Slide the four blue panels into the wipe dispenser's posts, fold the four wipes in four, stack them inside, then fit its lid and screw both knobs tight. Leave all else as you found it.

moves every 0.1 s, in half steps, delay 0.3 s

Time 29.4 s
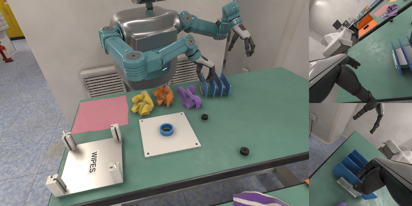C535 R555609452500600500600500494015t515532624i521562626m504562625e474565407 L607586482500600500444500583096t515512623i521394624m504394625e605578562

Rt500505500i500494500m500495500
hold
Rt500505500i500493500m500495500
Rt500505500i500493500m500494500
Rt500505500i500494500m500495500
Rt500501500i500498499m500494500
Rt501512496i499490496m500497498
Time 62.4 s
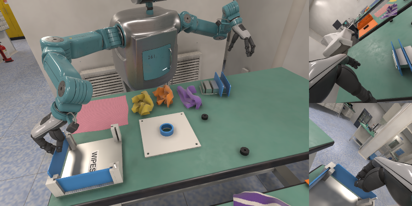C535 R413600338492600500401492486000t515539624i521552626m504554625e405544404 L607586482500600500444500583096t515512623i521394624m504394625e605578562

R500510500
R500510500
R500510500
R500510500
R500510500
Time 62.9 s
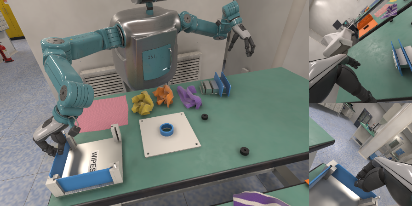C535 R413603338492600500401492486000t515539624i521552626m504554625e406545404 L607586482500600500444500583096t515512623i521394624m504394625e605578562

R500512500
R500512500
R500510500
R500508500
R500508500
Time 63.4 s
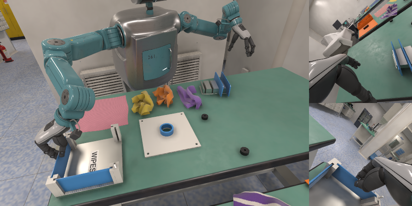C535 R413606338492600500401492486000t515539624i521552626m504554625e406546404 L607586482500600500444500583096t515512623i521394624m504394625e605578562

R500510500502498501500
hold
R500502500500500500500
hold
hold
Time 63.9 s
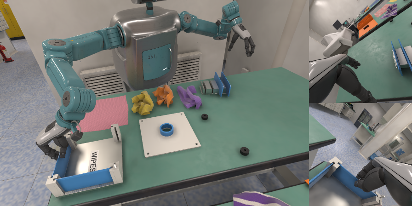C535 R413607338491600500401491485000t515539624i521552626m504554625e406547404 L607586482500600500444500583096t515512623i521394624m504394625e605578562

R500502500
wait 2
Rt506529487i498479490m501493497
Rt502514495i499490496m500497499
Rt500499500i499500500m499500500
Ri500501500m500501500
Rt500498500i500501500m500502500
Rt500499500i500502500m500502500
Rt500497499i500504499m500504499
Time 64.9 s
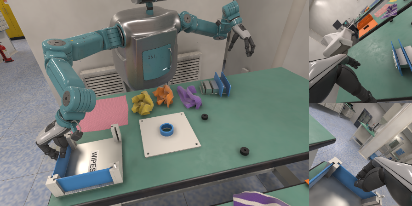C535 R413607338491600500401492486001t515538624i521553626m503555625e406547404 L607586482500600500444500583096t515512623i521394624m504394625e605578562

Rt501494500i500509499m500505500
Rt501495500i500507499m501504500
Rt501498500i500504500
hold
hold
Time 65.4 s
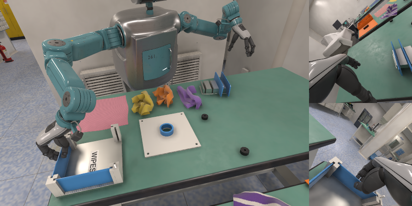C535 R413607338491600500401492486009t515534624i521558625m503559625e406547404 L607586482500600500444500583096t515512623i521394624m504394625e605578562

hold
Rt500500501
hold
R500494500
R500486500
R500478500
R500472500
R500466500
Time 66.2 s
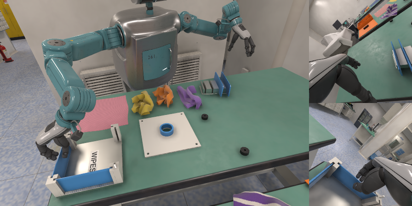C535 R413606338491600500401492486014t515532625i521562625m504561625e406547404 L607586482500600500444500583096t515512623i521394624m504394625e605578562

R500462500
R500470500502500501500
hold
R500498500
hold
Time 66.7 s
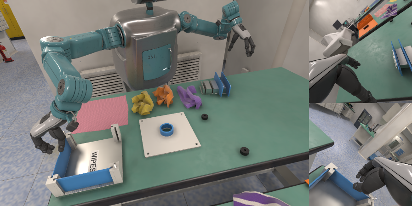C535 R413598338492600500401492486014t515532625i521562625m504561625e405544404 L607586482500600500444500583096t515512623i521394624m504394625e605578562

hold
R502492504
R506482509
R517474518500494500500
R529470526501488498500
R544470535501480498500
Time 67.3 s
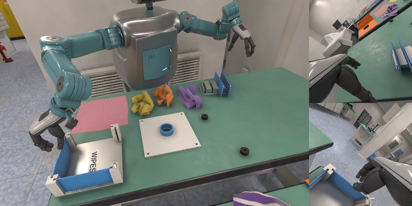C535 R413596339491600501401491486014t515532625i521562625m504561625e405543404 L607586482500600500444500583096t515512623i521394624m504394625e605578562

R558474542501474498500
R565482547501468498500
R572488547502464497500
R574490548504464498500
R574492548504464498500e506488502
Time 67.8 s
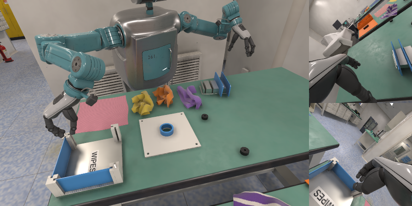C535 R424589347492600499405492469014t515532625i521562625m504561625e401541407 L607586482500600500444500583096t515512623i521394624m504394625e605578562

R575492546504462498500e510484499
R575492546502462497500
R574492548501462498500
R574490548501462498500
R574492548504462498500
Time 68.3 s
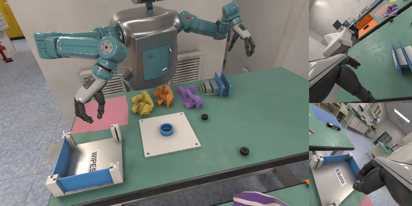C535 R444586360494600499421494439014t515532625i521562625m504561625e401539408 L607586482500600500444500583096t515512623i521394624m504394625e605578562

R575494546504462498500
R575492546502464497500
R574490548502464497500e532480492
R576492549502462497500e536478492
R574492548502462497500e538478493
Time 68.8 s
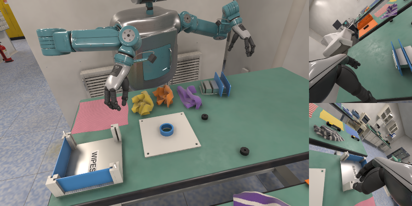C535 R464584372496600498447496416014t515532625i521562625m504561625e406536405 L607586482500600500444500583096t515512623i521394624m504394625e605578562

R575492546504462498500
R575490546504462498500
R574492548501462498500
R572494547501462498500
R571496548501464498500
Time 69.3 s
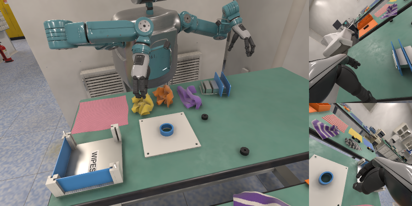C535 R484582385498600499478499402014t515532625i521562625m504561625e416531403 L607586482500600500444500583096t515512623i521394624m504394625e605578562

R569500547502464497500
R567504548501462498500
R565506547501462498500e543492499
R564508548500462500500
R564508548500462500500
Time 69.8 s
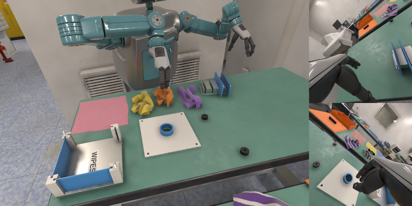C535 R503581398500600500512500401014t515532625i521562625m504561625e429528401 L607586482500600500444500583096t515512623i521394624m504394625e605578562

R564508548501462498500
R565508547501462498500
R564510548500462500500
R564510548500462500500
R564508548501462498500
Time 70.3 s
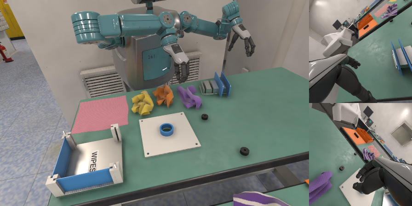C535 R520583411500600500546500411014t515532625i521562625m504561625e441527401 L607586482500600500444500583096t515512623i521394624m504394625e605578562

R564508548501464498500e547502509
R564510548501464498500
R564508548500462500500
R564508548500462500500
R564508548501462498500
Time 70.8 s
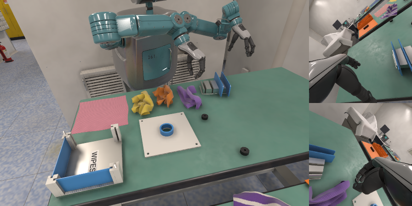C535 R537585424500600500573500432014t515532625i521562625m504561625e455529403 L607586482500600500444500583096t515512623i521394624m504394625e605578562

R564510548501462498500
R564508548501462498500
R564510548501462498500
R564510548501464498500
R557514544500468500500
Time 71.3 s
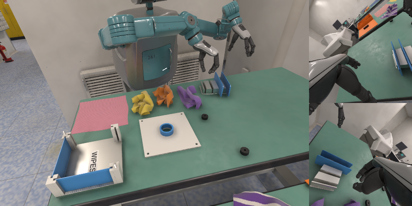C535 R554588437499600500592500461014t515532625i521562625m504561625e468532407 L607586482500600500444500583096t515512623i521394624m504394625e605578561

R552518538498472499500
R540530531499478497500
R528538523501486498500
R517542514
R509542508500498500500
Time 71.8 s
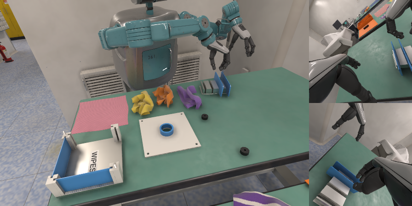C535 R570592448500600500600500490014t515532625i521562625m504561625e482537413 L607586482500600500444500583096t515512623i521394624m504394625e605578561

R506534506
R503522502
R502512501
hold
hold
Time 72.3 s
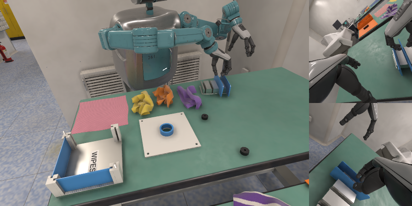C535 R573601451500600500600500495014t515532625i521562625m504561625e486544415 L607586482500600500444500583096t515512623i521394624m504394625e605578561

hold
R500502500
hold
R500506500
R500508500
R500510500
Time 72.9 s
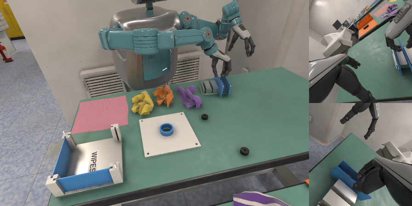C535 R573603452500600500600500495014t515532625i521562625m504561625e487545416 L607586482500600500444500583096t515512623i521394624m504394625e605578562

R500510500
R500512500
R500512500
R500510500
R500510500
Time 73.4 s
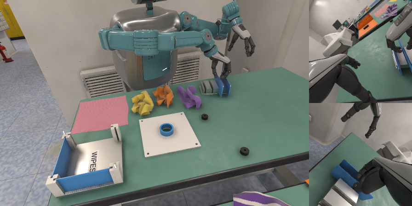C535 R574605452500600500600500495014t515532625i521562625m504561625e487546415 L607586482500600500444500583096t515512623i521394624m504394625e605578561

R500510500
R501510498
R501508498
R500506500
hold
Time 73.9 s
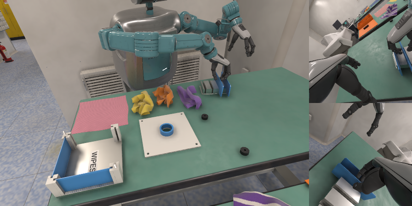C535 R574608451500600500600500495014t515532625i521562625m504561625e487547416 L607586482500600500444500583096t515512623i521394624m504394625e605578561

hold
Rt500502500i500499500m500499500
Rt500506500i500495500m500495500
hold
Rt500506500i500495500m500495500
Rt500505500i500495500m500495500
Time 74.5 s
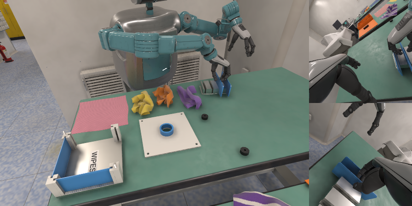C535 R574609451500600500600500495013t515533625i521561625m504561625e487548416 L607586482500600500444500583096t515512623i521394624m504394625e605578561

Rt500506500i500495500m500495500
Rt500500499m500500499
Rt501512496i500494498m500497498
Rt502525489i499487494m501493496
Rt504535482i498480489m501489494
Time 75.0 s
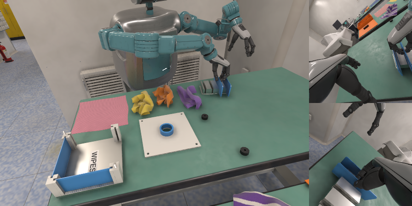C535 R574609451500600500600500495002t515538626i521555626m504555626e487548416 L607586482500600500444500583096t515512623i521394624m504394625e605578561

hold
Ri498479489m500488494
hold
hold
R500494500
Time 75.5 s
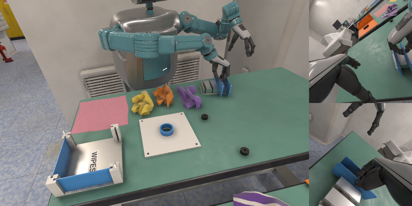C535 R574609451500600500600500495000t516541624i523554625m505555625e487548415 L607586482500600500444500583096t515512623i521394624m504394625e605578561

R500488500
R500476500
R498464499
R498454499
R498446499
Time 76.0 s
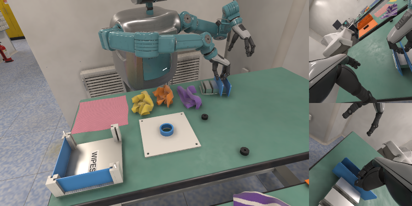C535 R574607451500600500600500495000t515541624i521554625m503555625e487547415 L607586482500600500444500583096t515512623i521394624m504394625e605578561

R498440499500502500500
R493438496500504500500
R484442487500510500500
R472452477500516500500e470462488
R455468466500524500500e458464480
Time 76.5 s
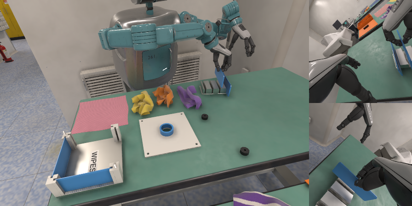C535 R573594451500600500600500494000t515541624i521554625m503555625e486541415 L607586482500600500444500583096t515512623i521394624m504394625e605578561

R443480456500532500500
R436488452502536501500
R433492449500538500500
R431494448500540500500
R430494445499540502500
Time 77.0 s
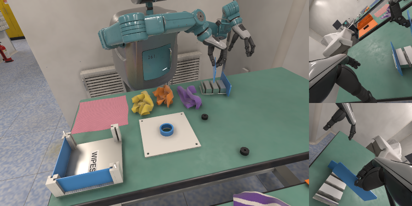C535 R562584443501600500596499473000t515541624i521554625m503555625e477532412 L607586482500600500444500583096t515512623i521394624m504394625e605578562

R430494445501540503500
R431494448501540503500
R431492448500538500500
R431494448500538500500
R430494445499540502500
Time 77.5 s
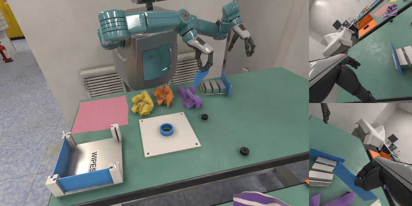C535 R544582429501600500581500441000t515541624i521554625m503555625e462528405 L607586482500600500444500583096t515512623i521394624m504394625e605578562

R432494447501540503500e448488495
R431494448501538503500e446490496
R431492448499538502500e447494497
R431492448499540502500e449496498
R431494448500540500500
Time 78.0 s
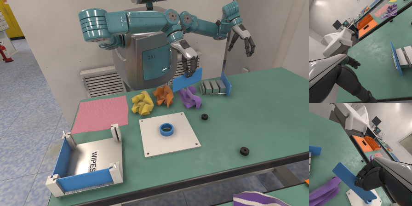C535 R526581415501600501555500416000t515541624i521554625m503555625e447526402 L607586482500600500444500583096t515512623i521394624m504394625e605578562

R431494448500540500500
R432494447501540503500
R438494448501538503500
R443496451499538502500
R449498453499540502500
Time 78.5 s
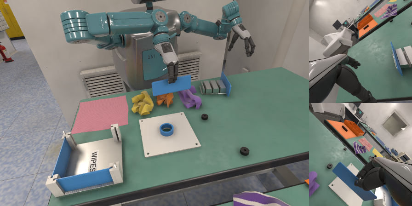C535 R507579401501600500521500402000t515541624i521554625m503555625e433526402 L607586482500600500444500583096t515512623i521394624m504394625e605578562

R454498453498540503500
R458500454498540503500e487500501
R460500455496538502500e493496503
R462500456497538501500e496486507
R462500456499538502500e497482508
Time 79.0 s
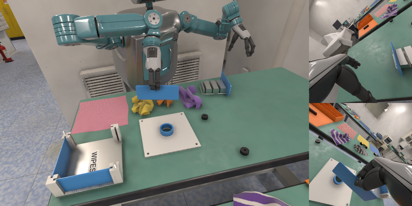C535 R493578388499600500485500401000t515541624i521554625m503555625e425528402 L607586482500600500444500583096t515512623i521394624m504394625e605578562

R462500456499540502500e501476510
R462500456498540503500e503482507
R462498456496538502500
R462500456496538502500
R462500456499540502500
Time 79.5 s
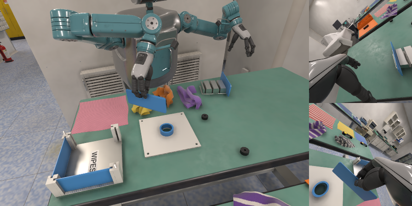C535 R483579376498600499451498413000t515541624i521554625m503555625e423524404 L607586482500600500444500583096t515512623i521394624m504394625e605578562

R462500456499540502500
R462502456498538503500
R462502456498538503500
R462500456496538502500
R462500456497538501500
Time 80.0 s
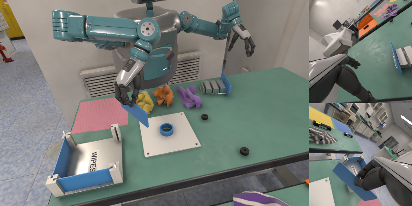C535 R472579364496600499423496436000t515541624i521554625m503555625e424525403 L607586482500600500444500583096t515512623i521394624m504394625e605578562

R462500456499538502500
R463502457498538503500t504532484i499478489
R469508463496532502500
R475514469497526501500
R483522479499518502500
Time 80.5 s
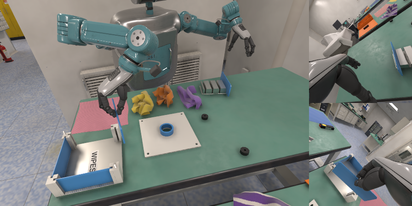C535 R462579353494600500406494466000t515541624i521554625m503555625e428527402 L607586482500600500444500583096t515512623i521394624m504394625e605578562

R490530489499510502500
R496532495
R498530499
R500522500
R502516501
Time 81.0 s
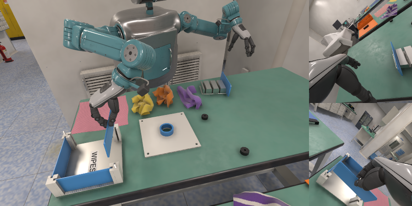C535 R457584347493600500402493484000t515541624i520554625m503554625e432531400 L607586482500600500444500583096t515512623i521394624m504394625e605578562

hold
hold
hold
R500500500501498498500
R500500500501496498500
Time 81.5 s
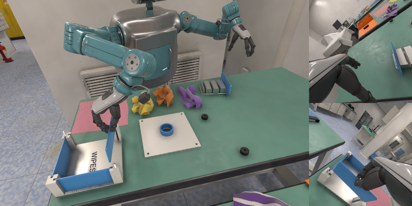C535 R457589347493600499402493484000t515541624i520554625m503554625e432534399 L607586482500600500444500583096t515512623i521394624m504394625e605578562

R501500498502494497500
R501502498500494496500
R501504498500494496500
R501502498502492497500
R501500498
R501500498501496498500
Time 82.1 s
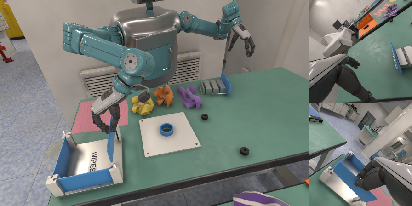C535 R457589347495600500402495480000t515541624i520554625m503554625e430534400 L607586482500600500444500583096t515512623i521394624m504394625e605578562

Rt503532484
hold
hold
R499502502
R499504502498498499500
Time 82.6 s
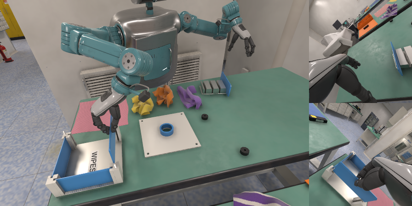C535 R457590346497600501403497476000t515541624i520554625m503554625e429534400 L607586482500600500444500583096t515512623i521394624m504394625e605578562

R500506500
R500508500
R500512500499500502500e506498499
R499512502
R502510501
R500510500
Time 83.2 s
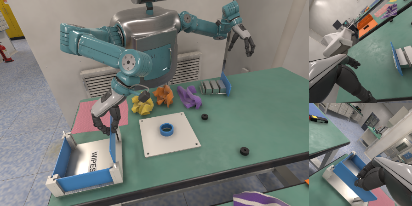C535 R457591346497600500403498475000t515541624i520554625m503554625e428534400 L607586482500600500444500583096t515512623i521394624m504394625e605578562

R500510500
R500510500
R500510500
R500512500
R500512500
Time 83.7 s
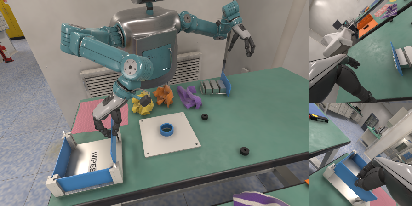C535 R457594346497600500403497475000t515541624i520554625m503554625e429535399 L607586482500600500444500583096t515512623i521394624m504394625e605578562

R500512500
R500510500
R500510500
R500510500
R500510500
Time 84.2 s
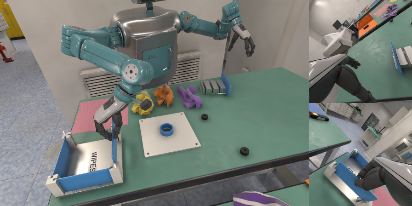C535 R457597346497600500403497475000t515541624i520554625m503554625e429536399 L607586482500600500444500583096t515512623i521394624m504394625e605578562

R500510500
R500512500
R500512500
R500510500
R500510500
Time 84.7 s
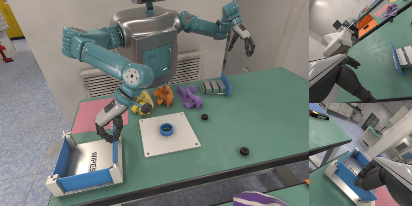C535 R457600346497600500403497475000t515541624i520554625m503554625e429537399 L607586482500600500444500583096t515512623i521394624m504394625e605578562

R500510500
R500510500
R500510500
R500512500
R500512500
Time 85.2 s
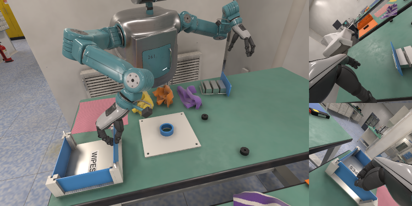C535 R457603346497600500403497475000t515541624i520554625m503554625e429539399 L607586482500600500444500583096t515512623i521394624m504394625e605578562

R500510500
R500510500
R500510500
R500510500
R500510500t502532484i500477488m501490495
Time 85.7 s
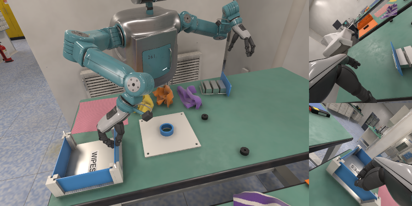C535 R457606346497600500403497475000t515541624i520554625m503554625e430540398 L607586482500600500444500583096t515512623i521394624m504394625e605578562

R500510500
R500510500
R500500500
hold
hold
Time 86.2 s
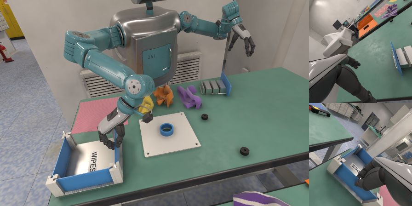C535 R457607346497600499403497475000t515541624i520554625m503554625e430541398 L607586482500600500444500583096t515512623i521394624m504394625e605578562

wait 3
R500502500t501523490i500484493m501493497
Rt500507498i500495498m501498499
Rt500499500i499501500m500501500
R500502500t500499500i499501500m500501500
Rt500498500i499502500m499502500
Rt500498500i500502500m500502500
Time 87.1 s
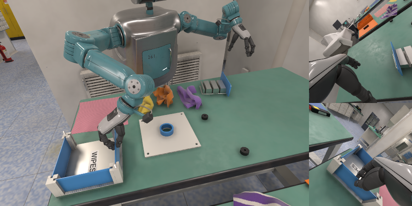C535 R457607347497600500403497475000t515540625i521555625m503555625e430541398 L607586482500600500444500583096t515512623i521394624m504394625e605578562

Rt500494500i500506500m500507500
Rt500493500i500507500m501506500
Ri501504500
Rt500497500
hold
hold
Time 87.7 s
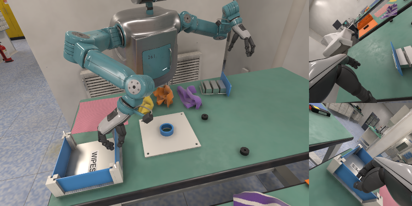C535 R457608347497600500403497475012t515533625i520561625m503561625e430541398 L607586482500600500444500583096t515512623i521394624m504394625e605578562

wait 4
R500498500
R500492500
R500484500
R500476500
R500468500
R500462500
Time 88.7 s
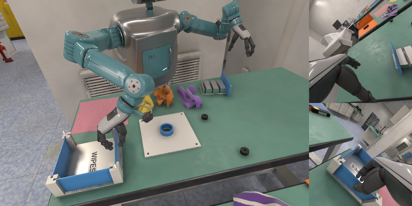C535 R457606347497600500403497475017t515531625i521563625m504563625e430540398 L607586482500600500444500583096t515512623i521394624m504394625e605578562

R500464500
R500478500
R500492500
hold
hold
